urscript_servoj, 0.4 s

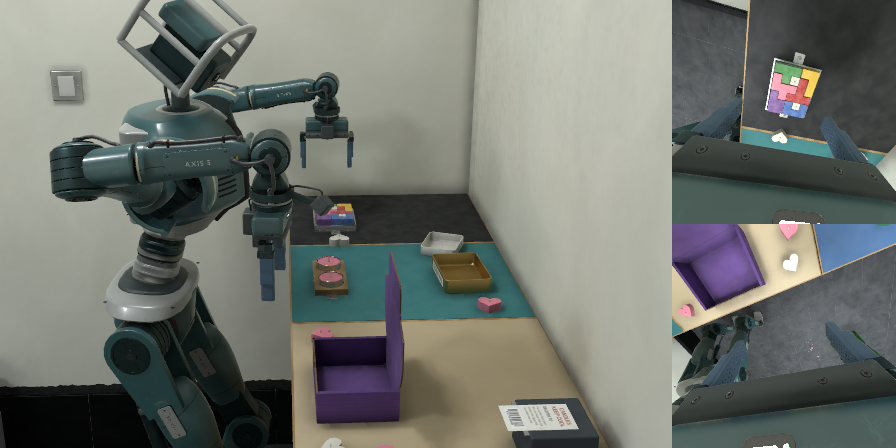R joints 33 117 -23 107 115 -95 6, 292 -497 301, 0 0 -100, 0 -100 0, 110. L joints 108 107 -98 107 -92 100 99, 276 549 170, 0 0 -100, 99 14 0, 110. Torso joints 436. Base. Camera 511 -1891 929, -8 93 -36, 100 9 0
servoj([0.5726, 2.0412, -0.3931, 1.8746, 2.0130, -1.6601, 0.1016]) # right
rq_move(0) # right
servoj([1.8895, 1.8711, -1.7183, 1.8746, -1.6124, 1.7529, 1.7200]) # left
rq_move(0) # left
set_torso([0.436])
set_base([0.000, 0.000, 0.0000])

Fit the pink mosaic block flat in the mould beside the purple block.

halt
